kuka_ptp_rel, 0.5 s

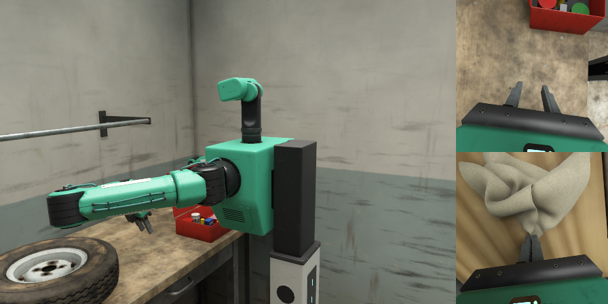R joints 75 44 -82 45 -96 81 -167, 729 -529 14, -1 0 -100, 21 98 0, 3. L joints 86 56 -97 124 -86 60 -31, 460 152 102, -3 -42 -91, -100 8 0, 41. Torso joints 684. Base. Camera -561 1123 656, 53 -83 -17, -84 -54 -2

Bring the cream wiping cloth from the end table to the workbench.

R: PTP_REL {A1 0.70, A2 1.10, A3 -0.09, A4 2.30, A5 -0.34, A6 0.68, A7 1.53}
R: GRIP(0.0)
L: PTP_REL {A1 0.01, A2 0.09, A3 0.00, A4 0.13, A5 -0.06, A6 -0.02, A7 0.05}
